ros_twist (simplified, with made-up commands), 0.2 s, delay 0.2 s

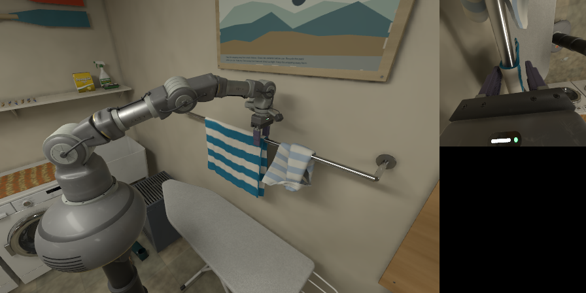R 305 -626 1442, 1 0 -100, -71 70 -1, 52. Camera -493 -482 1831, 89 5 -46, 3 -100 -3

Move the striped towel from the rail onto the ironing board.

twist: {linear: {x: -0.002, y: 0.029, z: 0.165}, angular: {x: -0.07, y: -0.05, z: 0.00}}
gripper: {position: 0.052}
